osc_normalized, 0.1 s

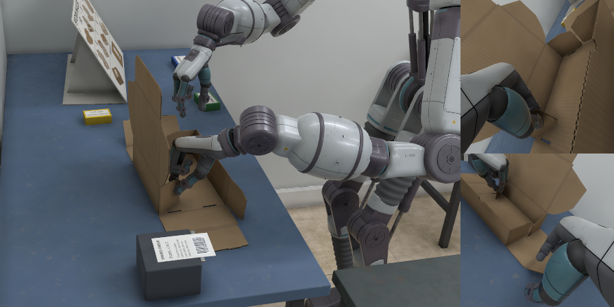R 581 -73 86, -2 13 -99, 87 48 5, 30, tips 22 23 153, 22 93 155, 8 54 93. L 701 261 51, 42 4 -91, -66 70 -28, 0, tips 20 -51 152, 25 -67 155, 9 -56 78. Base. Camera 1015 1541 877, -28 -83 -49, -95 29 6

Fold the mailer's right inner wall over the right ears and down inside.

[0.113, -0.054, 0.009, 0.053, 0.053, -0.079, 0.48, 0.000, 0.000, 0.000, 0.000, 0.000, 0.000, 0.000, 0.000, 0.000, 0.000, 0.000, 0.000, 0.000, 0.000, 0.000, 1.00, 0.000, 0.000, 0.000, 0.000, 0.000, 0.000, 0.000, 0.000, 0.000, 0.000, 0.000, 0.000]
